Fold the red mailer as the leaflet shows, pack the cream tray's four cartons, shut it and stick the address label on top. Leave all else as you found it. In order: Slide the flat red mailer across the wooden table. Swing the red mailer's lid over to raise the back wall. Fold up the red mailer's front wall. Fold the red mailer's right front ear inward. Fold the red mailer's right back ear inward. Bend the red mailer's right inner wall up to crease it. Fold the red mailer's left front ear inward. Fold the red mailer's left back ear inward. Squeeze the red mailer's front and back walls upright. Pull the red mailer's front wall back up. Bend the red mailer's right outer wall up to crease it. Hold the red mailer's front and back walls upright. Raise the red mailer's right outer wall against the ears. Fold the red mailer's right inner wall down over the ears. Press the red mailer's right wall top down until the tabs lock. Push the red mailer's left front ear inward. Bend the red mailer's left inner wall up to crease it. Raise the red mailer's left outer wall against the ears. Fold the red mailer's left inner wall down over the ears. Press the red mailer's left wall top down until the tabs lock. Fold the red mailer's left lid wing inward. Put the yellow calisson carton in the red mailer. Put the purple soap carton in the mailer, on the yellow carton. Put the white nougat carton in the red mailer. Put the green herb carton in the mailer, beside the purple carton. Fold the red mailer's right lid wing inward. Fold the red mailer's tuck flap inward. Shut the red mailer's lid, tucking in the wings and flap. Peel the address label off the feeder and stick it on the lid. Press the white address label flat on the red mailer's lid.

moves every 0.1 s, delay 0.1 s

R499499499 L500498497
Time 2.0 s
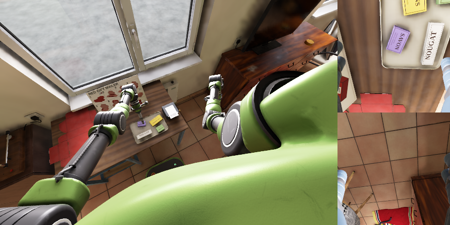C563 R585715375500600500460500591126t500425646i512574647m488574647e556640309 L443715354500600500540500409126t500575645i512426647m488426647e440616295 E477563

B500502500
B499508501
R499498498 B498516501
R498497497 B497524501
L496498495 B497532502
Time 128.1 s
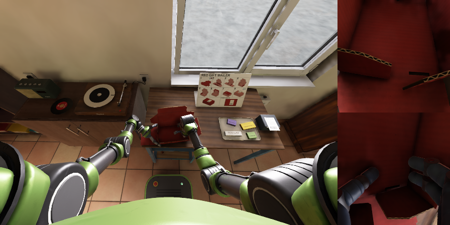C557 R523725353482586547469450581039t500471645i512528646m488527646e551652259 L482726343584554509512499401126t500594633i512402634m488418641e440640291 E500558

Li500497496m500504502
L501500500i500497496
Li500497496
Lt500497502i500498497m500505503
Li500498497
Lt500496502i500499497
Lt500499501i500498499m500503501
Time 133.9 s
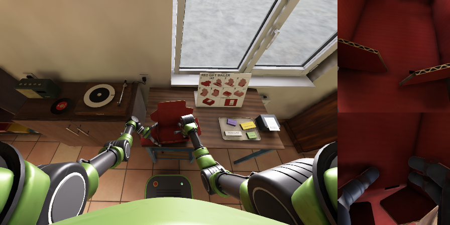C557 R524725353482587547469450581039t500471645i512528646m488527646e552651259 L482727343583554514516501401126t500592634i512401633m488416641e440642287 E500558

Li500500499
Li500501500m500508504
Lt500498501i500501500m500509504
Lt500496502i500503501m500512505
Lt500495503i500503501m500512505
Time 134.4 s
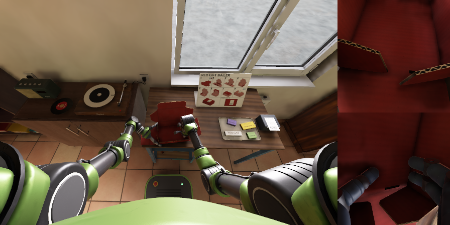C557 R524725353482587547469450581039t500471645i512528646m488527646e552651259 L481727343583554514516501401126t500591634i512403634m488417641e440642286 E500558

Lt500495503i500503501m500513506
Lt500495503i500502500m500514506
Lt500495503i500502500m500514506
Lt500497502i500500498m500513505
Lt500497502m500513505
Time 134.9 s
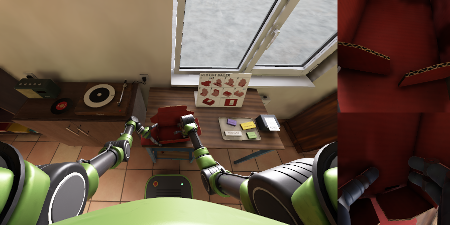C557 R524725353482587547469450581039t500471645i512528646m488527646e552651259 L481727343583554514515502401126t500589636i512406636m488419642e440642286 E500558

Lt500496502m500515505
Li500503501m500515506
Lt500494503i500505503m500517506
Li500506504m500517507
Lm500518507
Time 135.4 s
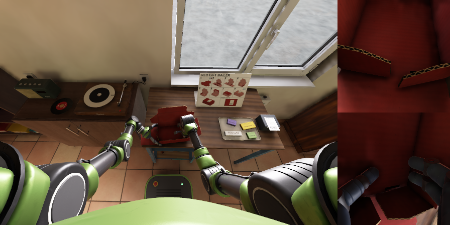C557 R524725353482586547469450581039t500471645i512528646m488527646e551652259 L482727344583555513514502401126t500588637i512410637m488420642e440642287 E500558

Lt500493505i500506503m500521508
Lm500522508
Li500505502
R501507496 Lt500492505i500504501m500523508
R501498496
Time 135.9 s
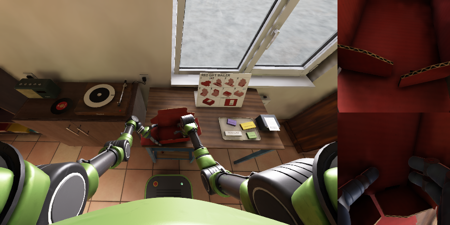C557 R524724353482586547469450581040t500470646i512528646m488527646e551651259 L481727344583555513514502401126t500588638i512417640m488421644e440642287 E500558

R502486495 Lt500491505i500503501m500524508
R502473494500499501500 Li500501500m500522507
R503459493502496501500t500485500 Lt500489506i500502501m500522507
R504445494504491502500t500503500
R512439492507486504500t500518499
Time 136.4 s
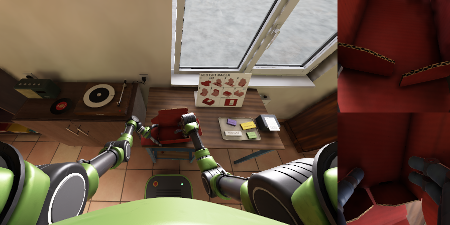C557 R524711350478585547465448578058t500452648i512528646m488527646e552652255 L482727343583555513514502401126t500588638i512419641m488422644e440643286 E500558

R523439491510480507500t500520498
R538447492514476510500t500515498
R552458493517474513500 Li500502501m500523507
R562469495519473515500
R568477496519473517500 Li500503501
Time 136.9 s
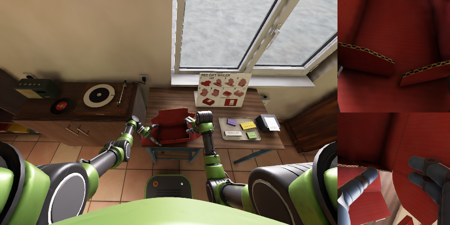C557 R537694349453572551454431556041t500470646i512528646m488528646e555653245 L482727343583555513514502401126t500588638i512420641m488422644e440642286 E500558

R569485499520474518500t500501500
R570495501519476520500
R568505503519479522500
R564512505517481523500 Li500503502m500522507
R556514505515485521500
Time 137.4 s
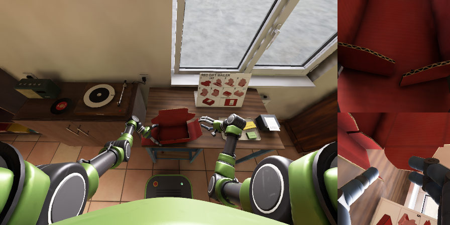C557 R562692350421542545465409523040t500471646i512528646m488528646e560652253 L482727343583555513514502401126t500588637i512421641m488423645e440642286 E500558

R545513505512488517500
R531510503508492511500 Li500505502
hold
R507502500502498502500
hold
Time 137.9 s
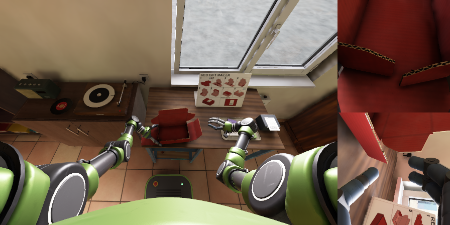C557 R574695351411524538478403509040t500471646i512528646m488528646e569650263 L482727343583555513514502401126t500589637i512421642m488423645e440642286 E500558

Lt500491505i500499500m500515505
Lt500493504i500496498m500510504
Lt500494503i500493497m500507503
Lt500492504i500499499m500512504
Lt500488506i500502500m500518506
R499499498 Lm500519506
Li500502501
Li500502501m500520507
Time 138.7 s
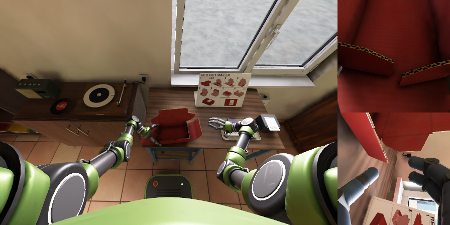C557 R574695351411524538478403509040t500471646i512528646m488528646e569650263 L482727343583555512514502401126t500588638i512419641m488422644e440642286 E500558

R500499498
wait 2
Li500503501m500519506
Rt500496500i500504500m500505500
Rt500488500i500513500m500513500
Rt500480500i500521500m500521500 Li500503502
Rt500474500i500526500m500526500
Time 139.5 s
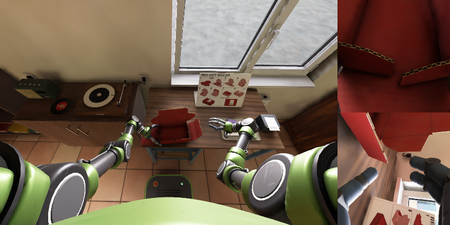C557 R575695351411524538478403509053t500464646i512534647m488534647e569650263 L482727343583555513514502401126t500588638i512421641m488422645e440642286 E500558

Rt500472500i500526500m500526500
Rt500473499i500524500m500524500 Li500505502
Rt500483500i500515501
Rt500489500i500511500m500511500
Rt500496500i500507500m500507500
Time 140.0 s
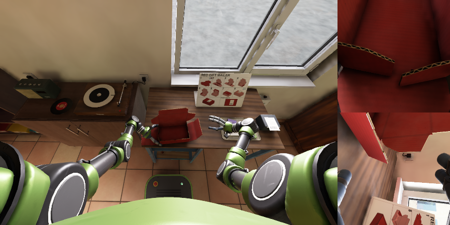C557 R575695351411524538478403509124t500428646i512569647m488569647e569650263 L482727343583555513514502401126t500588638i512421641m488422645e440642286 E500558

Ri500504499 Lt500490505i500503502m500514505
R499501499500500501500 Lt500493504i500498499m500511504
R496506499502499504500 Lt500494503i500495498m500509503
R492512499503498508500m500499500 Lt500492504i500501500m500515505
R484516498504497511500 Lt500489506i500506503m500519507
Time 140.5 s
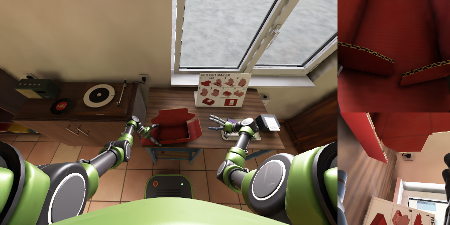C557 R574696351410520538481402508126t500425646i512574647m488574647e570649264 L482727343583555512514502401126t500588638i512418640m488421644e440642286 E500558

R478518498505497511500 Lt500489506i500502501
R470515497504498509500
R466512497503499507500 Li500501500m500519506
R464508496502500506500
R465505496502502505500
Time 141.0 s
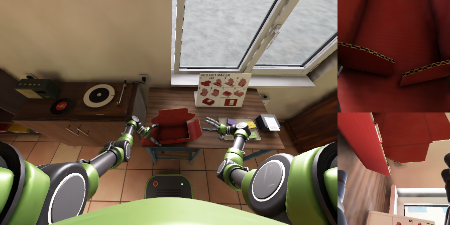C557 R564702350407508536493400503126t500425646i512574647m488574647e568650263 L482727343583555513514502401126t500588638i512420641m488422645e440642286 E500558

R467502495502503505500 Li500503501
R470499495502504504500
R472498494502505505500
R475498494503505505500
R476499494503505506500 Li500503502
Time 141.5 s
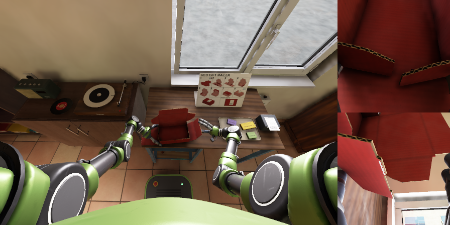C557 R551702348409500541500400500126t500425646i512574647m488574647e562652256 L482727343583555512514502401126t500588638i512421641m488422645e440642286 E500558

R478500494503505506500
R479500495503505506500
R480500495503505506500 Li500505502m500518506
R484500496
Rt500501500
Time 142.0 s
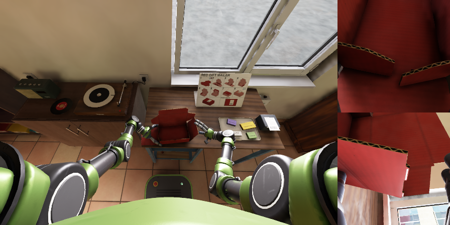C557 R544702347412493546506400496126t500424645i512574647m488574647e558652250 L481727343583555513514502401126t500588638i512421642m488422645e440642286 E500558

hold
Li500506503
Lt500490505i500503502m500514505
Lt500492504i500498499m500510504
R497500499499500501500 Lm500513505
R497500501496500501500t500501501 Lt500489506i500504502m500518506
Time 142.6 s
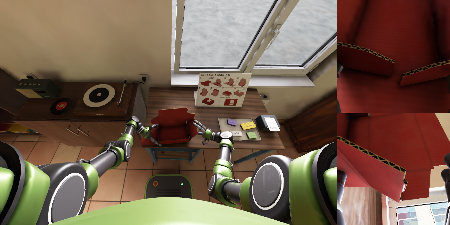C557 R543702347412492547506400496126t500424645i512574647m488574647e558652250 L481727343583555513514502401126t500588638i512419641m488421644e440642286 E500558

R497499503492501499500 Li500507503
R497499507486501498500t500501501
R497499511481501497500
R497499514477501496500
R497500516475502495500t500501500
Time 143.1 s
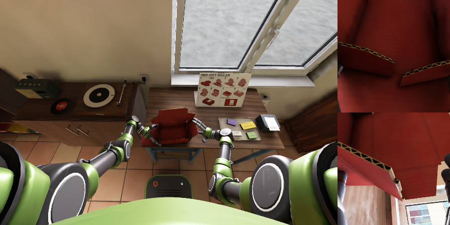C557 R543702350413504549503401513126t500425646i512574647m488574647e558652251 L482727343583555512514502401126t500588638i512421642m488422645e440642286 E500558

R498501516474502494500 Li500506503
R498502515475502494500
R499502513478502495500
R499501510483501496500
R500501506
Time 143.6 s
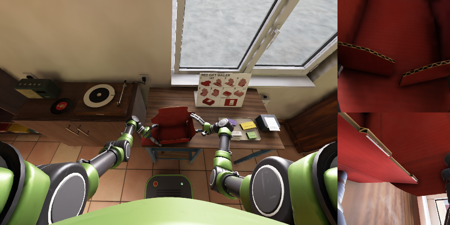C557 R542703356415527546495410544126t500425646i512574647m488574647e560651258 L482727343583555513514502401126t500588638i512421642m488422645e440642286 E500558

R499500503
R496500499499500500500
R493499497503499501500
R494498493509499503500
R497497490514499504500t500499500
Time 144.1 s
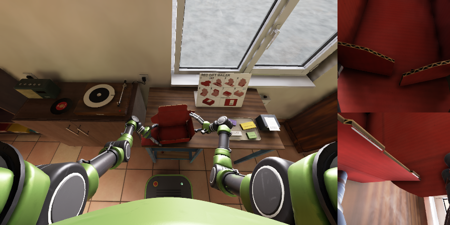C557 R541703355415527545495410543126t500426646i512574647m488574647e560651258 L482727343583555513514502401126t500588638i512421642m488422645e440643286 E500558

R500497486521499506500m500500499
R502497483525498507500
R503499481528498508500
R503500481528498508500m500501500
R503501483524499507500t500501500
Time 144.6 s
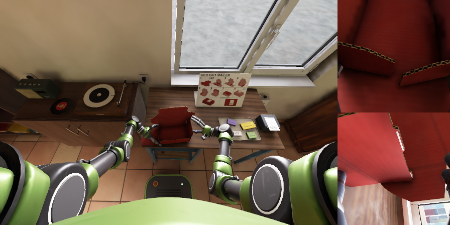C557 R542702349412502548503401510126t500424645i512574647m488574646e558652251 L482727343583555513514502401126t500588638i512421642m488422645e440642286 E500558

R502501487519500506500
R501501491512500504500
R500500495
Rt500502501
hold
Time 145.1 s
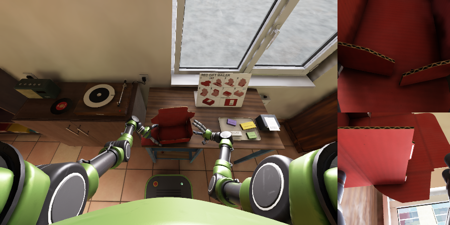C557 R543702347412492547507400497126t500424645i512574647m488574646e558652249 L482727343583555513514502401126t500588638i512421642m488422645e440642286 E500558

R499499499501500501500
hold
Rt500503501
hold
R499501499500500502500t500506501i500496500m500495500 Lm500516505
R501507499503499508500t500513500i500488500m500488500
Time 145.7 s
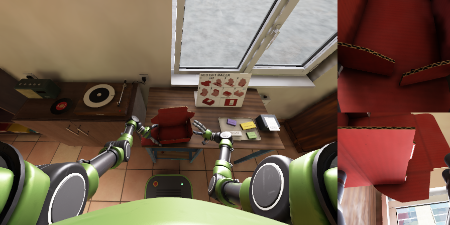C557 R543702346412492547507400496126t500425645i512573647m488573647e558653249 L482727343583555513514502401126t500588638i512421642m488422645e440642286 E500558

R504514498506499514500i500488500m500488500
R503515498507499514500t500513500i500489500m500489500
R501512499505499510500t500513501i500489500m500489500
R498509500t500514501i500489500m500488500
R496508500t500513501i500489500m500489500
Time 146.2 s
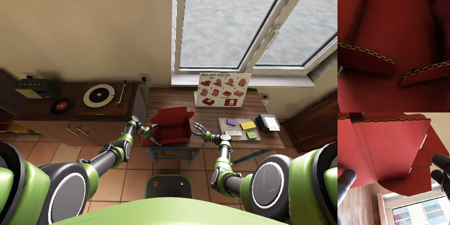C557 R544707346414478545520402490094t500443645i512555647m488555647e562651257 L481727343583555513514502401126t500588638i512421642m488422644e440643285 E500558

R496508501500499501500t500512500i500489500m500489500
R495508501t500511500i500489500m500488500
R495507502498498497500t500511500i500488500m500488500
R494505502496497493500t500512500i500488500m500488500
R493503503493495487500t500504500i500498500m500498500
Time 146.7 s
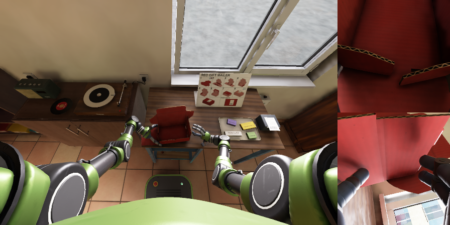C557 R543710347412481544517402491061t500460645i512538647m488538647e563651260 L481727343583555513514502401126t500588638i512421642m488422644e440643286 E500558

R492499503491494481500t500513498i500491499m500491499
R492497504490492477500t500522494i500483496m500483496
R491496504489491475500t500525493i500479496m500479496
R491496504490489475500t500495502i500501501m500501501
R491497504490489474500t500484505i500509503
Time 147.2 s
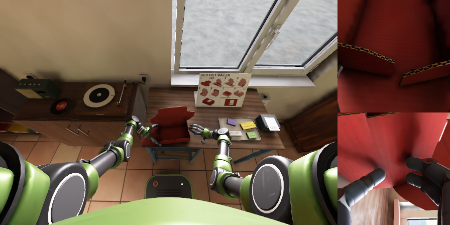C557 R540710348407512535489401504020t500483640i512521644m488521644e560652256 L482727343583555513514502401126t500588638i512421642m488422644e440642286 E500558

R490497503491487473500t500478506i500515503 Lm500517506
R488500502492487472500t500477505i500511502
R487501502493486471500t500475505i500508501
R486503501494486471500t500472505
R486505500495486472500t500469504i500503500m500501500
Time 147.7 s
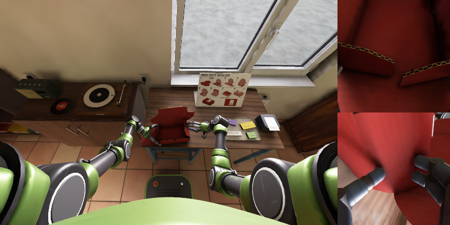C557 R537709350416552514449414508038t500479643i512536647m488532647e558652259 L481727343583555513514502401126t500588638i512421642m488422644e440642287 E500558

R485508499496487472500t500467504i500501500
R486511498497487473500t500465503
R486514497497488473500t500463502i500499500
R486517496498489474500t500461502i500498500
R487521495499491475500t500459502i500497500
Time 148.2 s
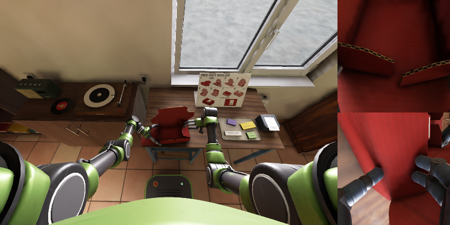C557 R535709350436577501423436501040t500477643i512537647m488532647e555651264 L482727344583555513514502401126t500588638i512421642m488422644e440642288 E500558

R488523495500492477500t500458501i500497500
R489526494500492478500t500457501i500496500
R491529494500494481500i500496500
R492531494500495484500t500457501i500496499
R501501502500500501500t500459502i500494499m500499500 L501501502500500500500
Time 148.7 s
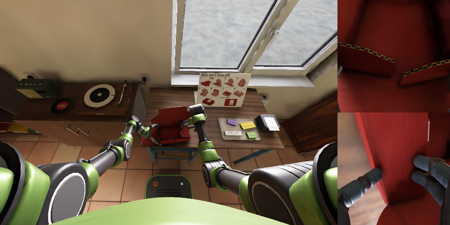C557 R533710351463593498407463493040t500476641i512534647m488532647e552651266 L482727344583555513514502401126t500587638i512420642m488422644e441642289 E500558

R503500502499501505500
Ri500495500
Rt500489501m500499500
Rt500521502
Rt500528501i500499500 L500500497
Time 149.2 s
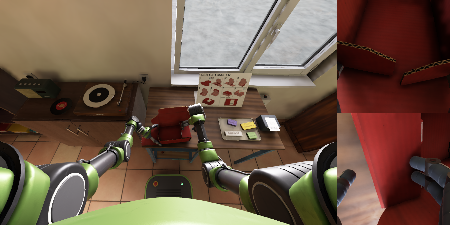C557 R533710349459591498409459494062t500451646i512529646m488531647e552650264 L481727343583555513514502401126t500588638i512422642m488423645e440643285 E500558

Rt500523500
R500500499 Li500504501m500516505
Rt500504499i500492499m500492499
R500501500500500502500t500503499i500492499 L501501497501500500500t500494503i500502501m500509503
R501501499500501505500i500496500m500497499 L503504495504500501500t500499500i500500501m500501500
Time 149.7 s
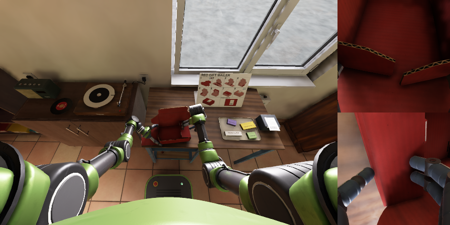C557 R533710349459591498409459494044t500465646i512526646m488526646e552651264 L482727343583555513514502401126t500588638i512421642m488423645e440643285 E500558

R501503499500502507500i500504500m500504500 L504505494505500501500t500501499i500499500m500499500
R502504498500502510500t500501500i500508501m500508501 Lt500503498i500498499m500498499
R503504498500502511500i500508501m500506501 L502502496t500504497i500497498m500497498
R503505498500503512500i500507501 Lt500504497i500498498m500497498
R503504498500503512500 Li500498498m500497498
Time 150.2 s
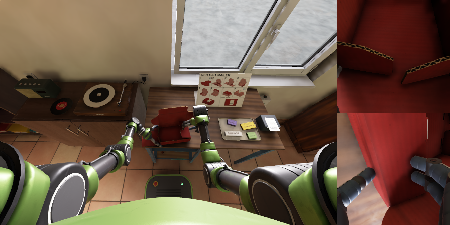C557 R534711349448585498415448496049t500466645i512532647m488532647e554651263 L482728342582555516514506401126t500592634i512416640m488419643e441644282 E500558

R503504498500503511500i500504500 Lt500500501i500499498m500498499
R502503498500502509500i500502500 Lt500499501i500499499
hold
R501501499500501503500i500498500
Ri500499500 Lt500499500i500501501
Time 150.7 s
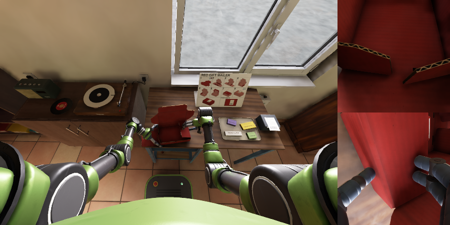C557 R534712349438579500421438499051t500466645i512535647m488533647e555651262 L482728342582555516514506401126t500592635i512415638m488417642e441644282 E500558

R500500499t500504499i500497499m500496499
Rt500506499i500495499m500494499
Rm500495499 Li500502501
hold
Ri500498500 Lt500499501
Rt500502500
Rt500501500i500499500m500499500 Li500502501
L500499498
Rt500501500i500500501
hold
